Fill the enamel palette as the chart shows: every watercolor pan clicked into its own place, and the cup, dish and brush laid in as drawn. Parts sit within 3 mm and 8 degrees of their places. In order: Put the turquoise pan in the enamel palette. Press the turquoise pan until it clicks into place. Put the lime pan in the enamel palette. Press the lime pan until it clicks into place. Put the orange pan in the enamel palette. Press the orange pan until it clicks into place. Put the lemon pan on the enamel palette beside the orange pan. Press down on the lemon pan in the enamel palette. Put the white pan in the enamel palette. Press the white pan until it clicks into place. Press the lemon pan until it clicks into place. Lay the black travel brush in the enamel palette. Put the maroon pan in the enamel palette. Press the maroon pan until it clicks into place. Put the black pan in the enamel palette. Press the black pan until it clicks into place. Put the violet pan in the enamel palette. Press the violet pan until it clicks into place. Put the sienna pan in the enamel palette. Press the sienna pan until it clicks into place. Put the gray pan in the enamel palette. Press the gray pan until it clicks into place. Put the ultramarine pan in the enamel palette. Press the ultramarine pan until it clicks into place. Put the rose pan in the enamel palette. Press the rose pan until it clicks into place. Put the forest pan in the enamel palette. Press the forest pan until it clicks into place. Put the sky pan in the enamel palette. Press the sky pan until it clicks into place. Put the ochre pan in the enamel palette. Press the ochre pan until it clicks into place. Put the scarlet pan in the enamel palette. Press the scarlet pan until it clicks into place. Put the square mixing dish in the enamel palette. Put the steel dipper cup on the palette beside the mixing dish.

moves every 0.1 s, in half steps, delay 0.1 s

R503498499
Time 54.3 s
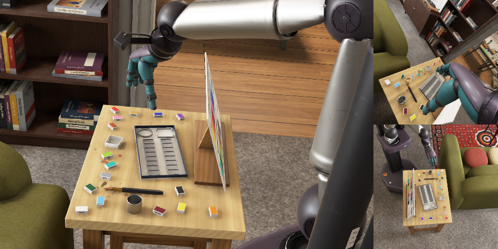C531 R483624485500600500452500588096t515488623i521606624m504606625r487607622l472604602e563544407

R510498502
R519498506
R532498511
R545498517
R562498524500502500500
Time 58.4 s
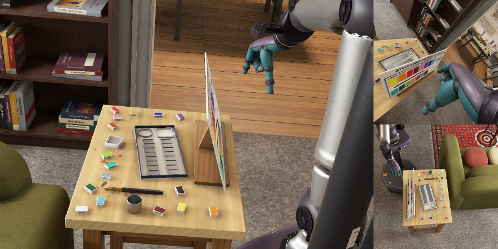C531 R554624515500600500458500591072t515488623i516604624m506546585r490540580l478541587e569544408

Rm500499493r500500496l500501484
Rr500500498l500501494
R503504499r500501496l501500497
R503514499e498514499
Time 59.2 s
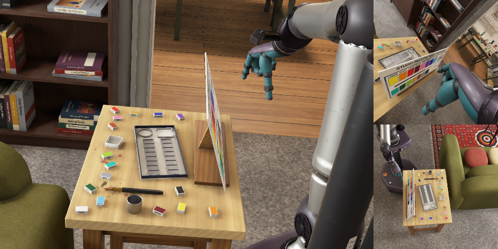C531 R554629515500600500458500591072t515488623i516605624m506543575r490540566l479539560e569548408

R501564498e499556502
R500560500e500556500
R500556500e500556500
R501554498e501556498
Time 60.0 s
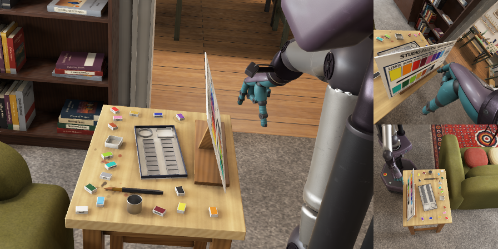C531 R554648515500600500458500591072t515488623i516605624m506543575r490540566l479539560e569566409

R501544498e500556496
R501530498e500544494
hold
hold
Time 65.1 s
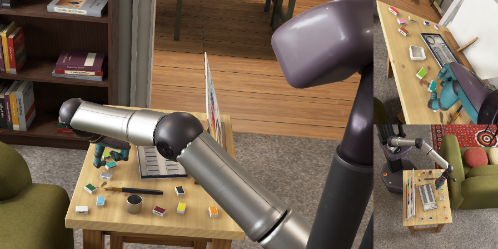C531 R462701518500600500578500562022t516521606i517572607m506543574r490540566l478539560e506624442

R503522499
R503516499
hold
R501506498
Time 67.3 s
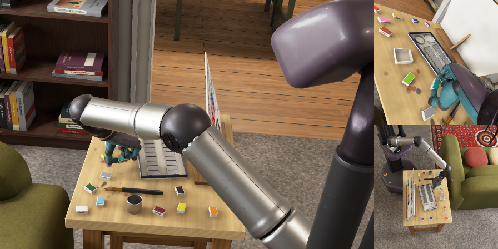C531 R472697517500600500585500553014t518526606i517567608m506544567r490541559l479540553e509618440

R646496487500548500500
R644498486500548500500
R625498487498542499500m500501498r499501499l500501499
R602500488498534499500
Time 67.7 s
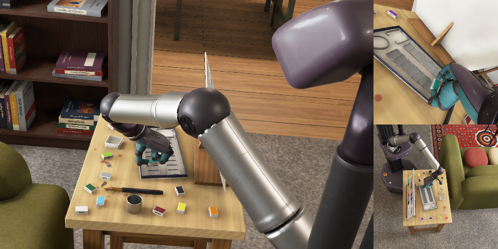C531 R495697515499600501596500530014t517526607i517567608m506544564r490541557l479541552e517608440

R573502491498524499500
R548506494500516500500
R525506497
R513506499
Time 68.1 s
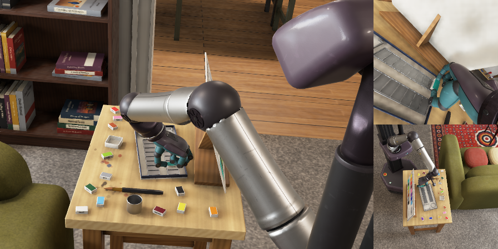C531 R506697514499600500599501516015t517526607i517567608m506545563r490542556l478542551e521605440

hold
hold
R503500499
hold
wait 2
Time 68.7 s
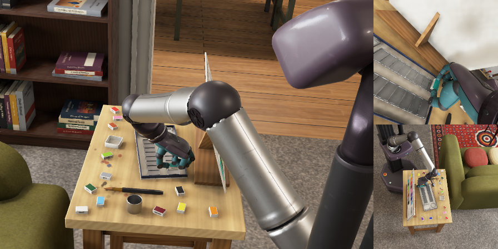C531 R507698514500600500599500516015t517526607i517567608m506545563r490542556l478542551e521605440

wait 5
R502510501500498500500
R502518501t500506498i501494498r500501499
R502522501t500502499i500498499r500501500
R502516501500498500500t500499500i500501500r500499500
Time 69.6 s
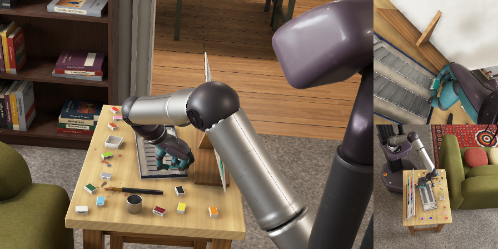C531 R507700514500600500599500516015t517526607i517567608m506545563r490542556l478542551e521605440

R503510499t500496501i500503500r500499500
R503502499i500503500
R503488499t500497500
R501474498t500506499i500495500m500499511r500499510l501498509
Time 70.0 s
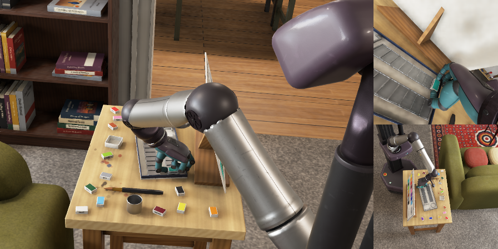C531 R507702514500600500599500517020t517523607i517570608m506545563r490542556l478542551e520606441

R500476500t500506499
Ri501494499
R499496502t500502500i501495500l500500502
R500504500m500500501
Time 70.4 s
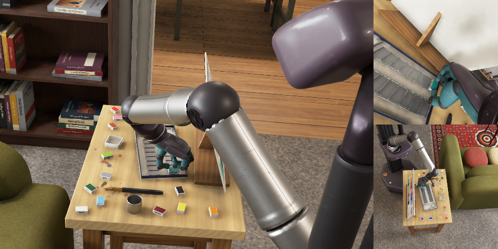C531 R506699514500600500599500517010t517528606i518564608m506543574r490541566l479539560e521605440

R502512501t500502500
R503520499t500503500
R503526499t500501499i500499499
R503528499t500502499i500497499m500500499r500500499l500500499
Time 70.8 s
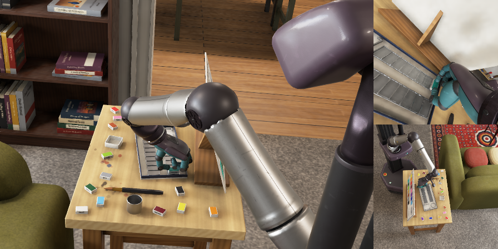C531 R506700514500600501599500517007t517531606i518561607m506543574r490541566l479539560e520606440

R501528498t501504498i501494498m500500497r500500497l500500497
Rt501506498i501493498l501500497
Rm500500497r500500497
R499522497t501503501m500500497r500500497l501501498
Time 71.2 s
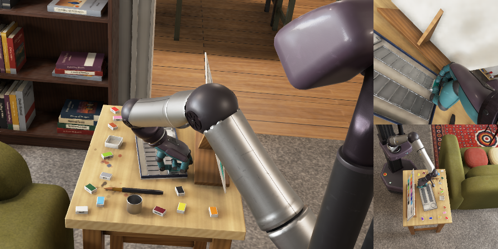C531 R507701514500600501599500517001t518535603i519558604m506543571r490541563l479539557e520606441

Ri500496501m500500497l501500498
Rm500500497r500500497l500500498
R496516498i500497501l500500498
R497498497t500499502i500499502m500500501r500501500l500501500
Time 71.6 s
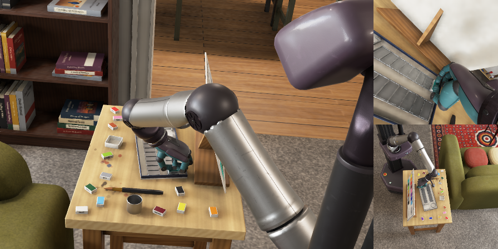C531 R507701514500600501599500517000t518537602i519557603m506543568r490540560l479540555e520606441

R494478498t500495504i499505504m500500504r500500503l500500503
R487470501500498500500t500493503i499508504m500500505r500500504
R474470506504494500500t500492502i499509502m500501504r500498503
R453478515510490502500t499490502i498512501m500500502r500500502l500500502
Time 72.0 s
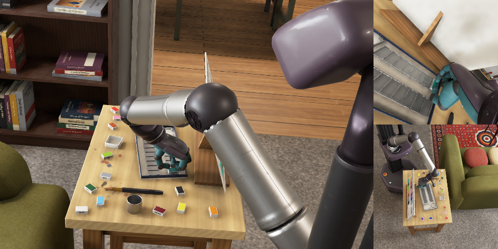C531 R505699515500600501598500517005t518532606i518562607m507543571r490540563l479540557e520606440

R428488522516484504500t499490502m500500502r500500502
R403496529521480507500l500500502
R387498533523476507500t500497499r500500502
R377498535525474508500t500499499r500500501
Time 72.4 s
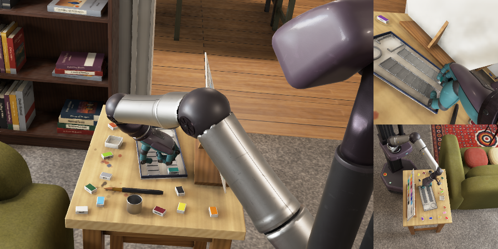C531 R493697519498600509597500526021t517522608i517572608m506543574r490540565l478540559e517608439

R374498538527474509500l501499501
R376500537526474511500e462552504
R381500535525474513500
R398500531521478511500
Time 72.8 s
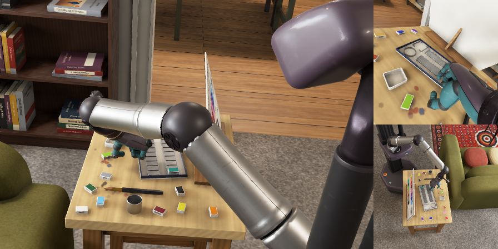C531 R470697526490597523591500541022t517521606i517572608m506543574r490540566l479539560e508618439

R416500526518482510500
R443502517512486507500
R465506511
R482506506
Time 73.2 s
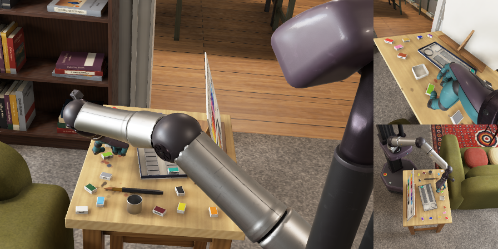C531 R459697530484594529588500548022t517521606i517572608m506543574r490540566l479539560e505623440

R493506501
hold
hold
R503500499
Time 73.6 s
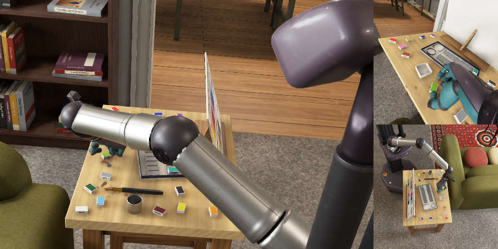C531 R458698530483594530587500549022t517521606i517572608m506543574r490540566l479539560e504625440

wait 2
R503510499
R501522498
R501528498
R503526499t501505500i501495500
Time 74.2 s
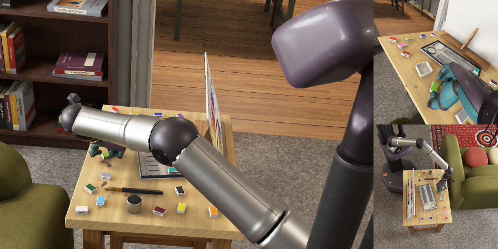C531 R457700530483594530587500549022t517521606i517572608m506543574r490540566l479539560e504626440

R503518499
R503512499t500504500i501495500
R503504499t500502500i501495500
R503500499t499498499i500498499l500500499
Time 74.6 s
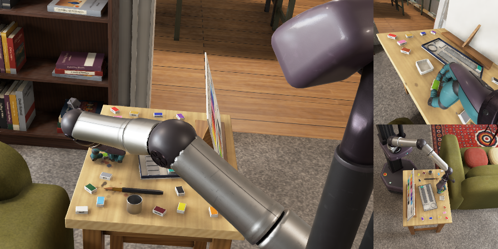C531 R457703530483594530587500549015t518525606i518568608m506543574r490540566l479539560e503627440

R503500499t499501499i500496498m500500498r500500498l500500498
Rt500505498i501494497m500500497r500500497l500500497
R503492499t501507498m500500497r500500497l501500497
R505482498t500508498i501492498m500500497r500500497
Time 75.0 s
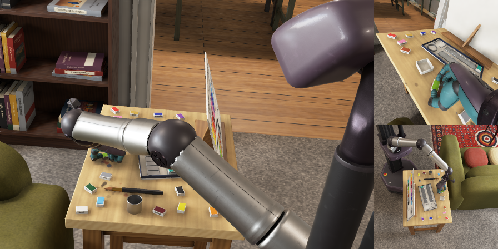C531 R457703530483594530587500549015t517525606i518566607m507543572r490540564l479539558e503627440

R518470499502502501500m500500497r500500497l501501497
R536462496502508501500i501492497m500500497r500500497
R568464494500514500500t501507497m500500497r500500497l500500498
R595470490500520500500m500500497r500500497l500500498
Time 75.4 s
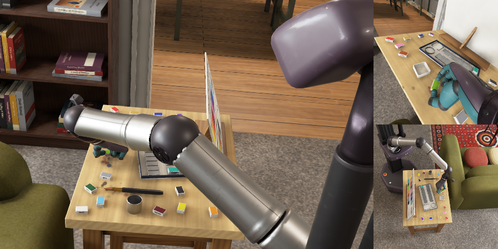C531 R460699530484594531588500547014t517526607i517566608m507543568r490540560l479540554e505624439

R626482488500528500500
R645490485500532500500t500507497m500500497r500501498l500501498
R654496484500534500500
R651498485500534500500
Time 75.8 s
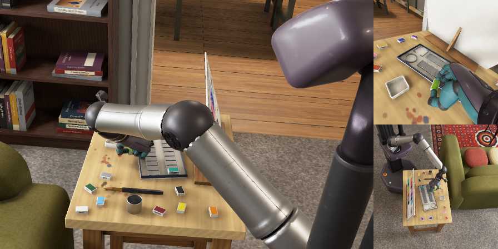C531 R483697528489594533595500532014t518526607i517566608m507543564r491540558l479540552e511611435

R634498486500530500500m500501499r499501499l500501499e538456496
R609498487498524499500
R577502491498516499500
R550506495498510499500r500502499
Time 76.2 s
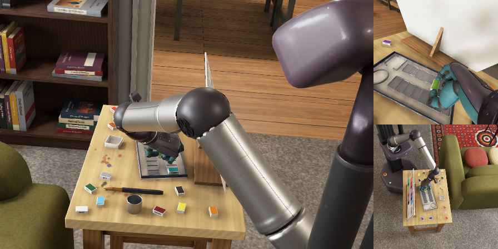C531 R500697526493594534598500519015t518526607i517566608m507544563r490541557l478541551e516606435

R527508498500506500500
R513506499
hold
hold
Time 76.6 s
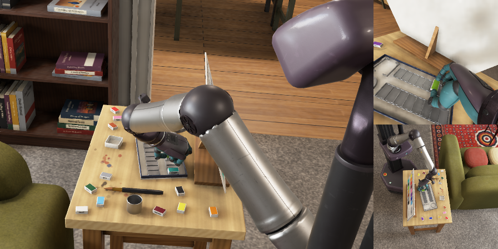C531 R505698526494594534599500516015t518526607i517566608m507544563r490543556l478541551e517605435

hold
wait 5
R501508498500498500500
R501516498500496500500t500505498i501494498
R501520498t500502499i500498499
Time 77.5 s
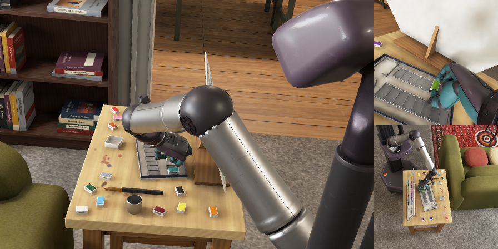C531 R505699526494594534599500516015t518526607i517566608m507544563r490543556l478541551e517605435

R503516499t500499500i500501500
Rt500496501i500503500
R503502499t500495501i500504500
R502490501
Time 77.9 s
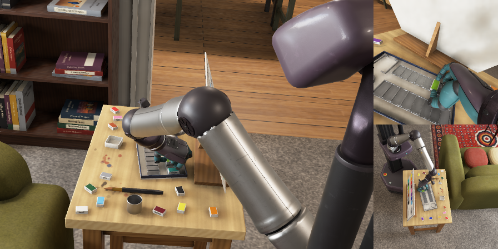C531 R505701526494594534598500517018t518524607i517568608m507544563r490543556l478541551e516606435

R502476501498500499500t499506499i500494500m500499511r500497510l501498509
R500476500486500498500t499506499i500495500
R497486501469500496500t500508499i501494500
R497496503457500493500t500503499i500496499l500500502
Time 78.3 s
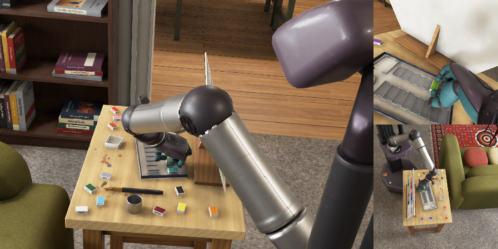C531 R505699525495595530598500517012t517527607i517565608m507543573r490540565l479539559e517605435

R498504504454500492500i500496500
R501504503457500493500t500501500
R502504501467500495500t500502500i500499500
R502508501479500498500t500501500i500499499
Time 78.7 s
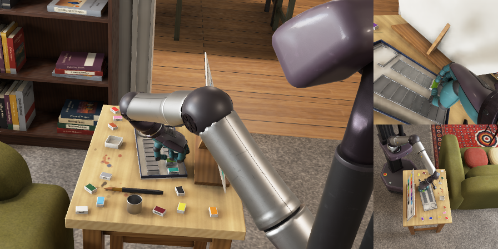C531 R504699525499600507599500517008t517530606i518561608m507543574r490540566l479539560e519610444

R503516499t501502499i501497498m500500499r500501499l500500499
R502522501t500502500i500499500m500500501r500501500l500500499
R503528499498500499500t500502500i500498500m499500500
Rt500504499i500496499m500500498r500500498l500500498
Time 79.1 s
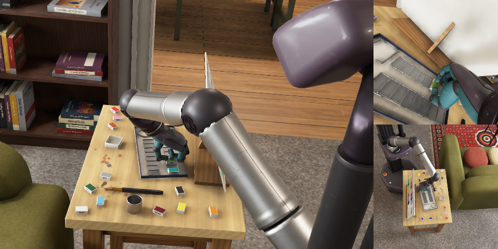C531 R504700525500600501599500517004t517532605i518560606m507543574r490540565l479539559e519613448

Rt501506498i501494498m500500497r500500497l501500497
R501524498m500500497
Rt501504500m500500497r500500497l501501497
Ri500499502m500500497r500500497
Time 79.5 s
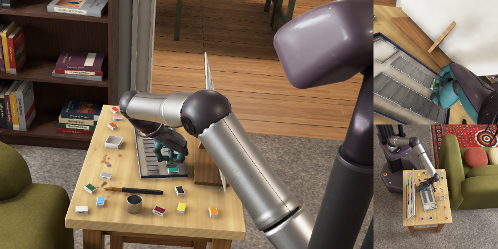C531 R504701525500600501599500517000t517537602i519556603m506543571r490540563l479539556e518614448

Rt500499503i499501503m500500497l500500498
R501516498i499502504r500500498l500500498
R501498498t500497503i499504504m500500501r499500500l501500500
R500478494t500494504i498507504m500499503r500500503l500500502
R501470481t500493504i498509504m500498504r500500504l500499506
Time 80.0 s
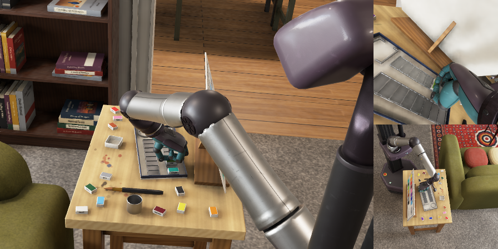C531 R504701525500600501599500517000t518538603i519556604m506543568r490540560l479540554e519613448

R507468462t500492502i499509503m500499504
R513476432t500493502i499506501r500500502
R520488406500502500500t500496500m500502503r500500502
R532496381500504500500t500498500r500500502e528430432
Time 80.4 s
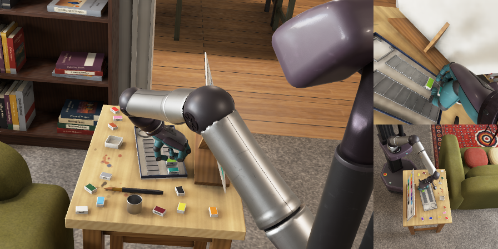C531 R505697520500600500599500517010t517529606i518566608m506542572r490540564l479539559e520609444

R546498368
R564498362500504500500
R576498365500504500500
R591500375498504499500
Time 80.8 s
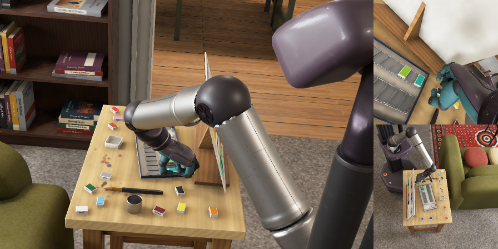C531 R511697501500600501599500516013t518527606i517567608m506543574r490540566l479539559e525597432

R599500387498504499500
R597500408498504499500
R585500427
R561504452
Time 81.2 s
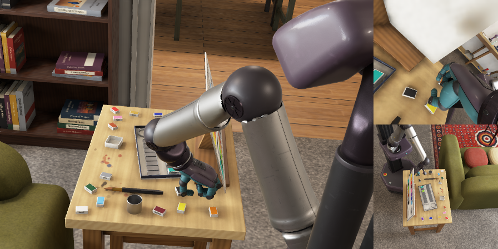C531 R525697482500600501599500513013t518527606i517567608m506543574r490540566l479539560e535587421

R541506469498502499500
R524508484
R512506492
hold
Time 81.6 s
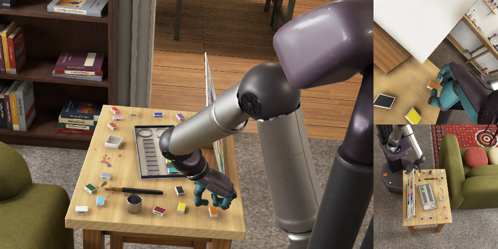C531 R533698476500600500599500512013t518527606i517567608m506543574r490540566l479539560e540584417

R503502499
hold
hold
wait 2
R502512501
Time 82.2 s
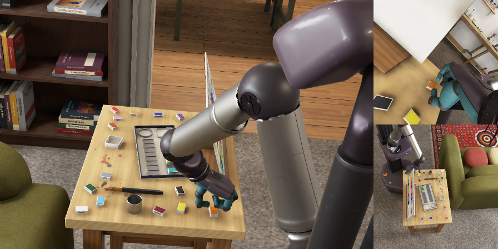C531 R533698476500600500599500512013t518527606i517567608m506543574r490540566l479539560e540584417

R502522501
R503528499
R503526499t500505500i501495500
R503520499
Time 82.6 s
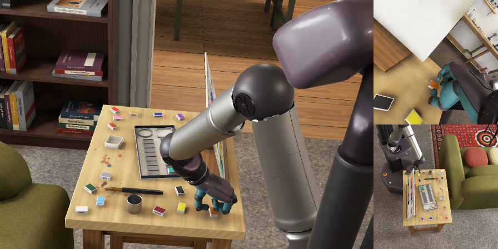C531 R533702476500600500599500512012t517528606i517566608m506543574r490540566l479539560e537585419

Ri501495500
Ri500495500
R503500499t500498499i500499499
Rt500501499i500496498m500500498r500500499l500500499
Rt500504498i501494497m500500497r500500497l501500497
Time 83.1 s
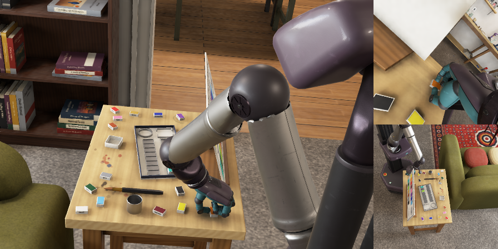C531 R533703476500600500599500512007t517531606i518562608m506543574r490540566l479539560e536586420

R503492499t501506498i501494497m500500497
R500482500t501507497i502492497m500500497r500500497
R494470504502494501500t501507497m500500497r500500497l501500497
R485464509502484501500i501492497m500500497
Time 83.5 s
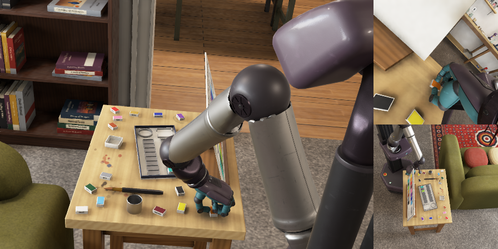C531 R533703476500600500599500512006t518531606i518561608m507543571r490540563l479539557e537586419

R470466520500470500500t500507497m500500497r500500497
R455474531500456500500m500500497r500500497l500500498
R441484543500444500500
R434490550500434500500m500500497r499501498l500501498
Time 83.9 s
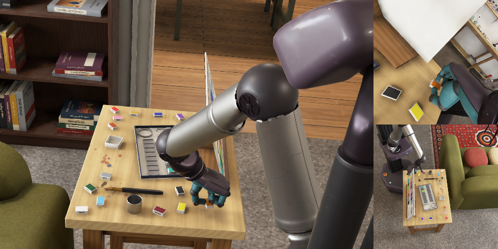C531 R528697479500600500596500529006t518531607i518561608m507544567r491540559l479539553e539584417

R429496555500428500500
R430498560500424500500
R430498564502424501500m500501498r500501499l500501499
R432498565502424501500
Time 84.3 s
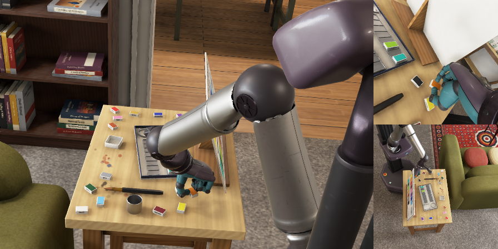C531 R516697488500600499577500564006t518531607i518561608m507544564r490541557l479540552e537585418

R433498567501424503500
R436498571501424503500r500501499l500501499
R440498572502424501500
R441498575502424501500e509510545
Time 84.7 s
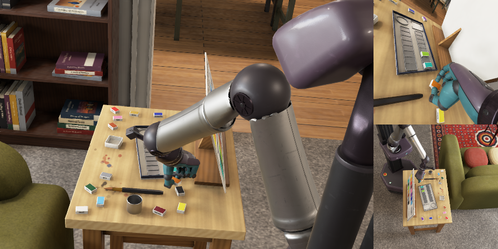C531 R505697499500600499545500590006t518531607i518561608m507545563r490542556l478541551e537586422

R444498576502426501500
R449496576501428503500
R459498567501438503500
R468496556501450503500
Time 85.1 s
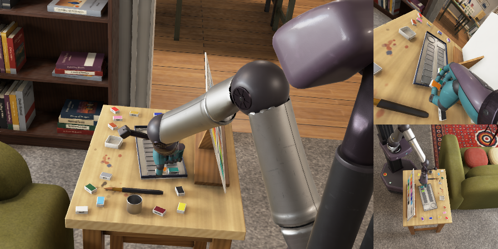C531 R497697510501600500510500599006t518531607i518561608m507545563r490542556l478542551e538588429

R479500539501464503500
R487504525501478503500
R495506513
R498506506
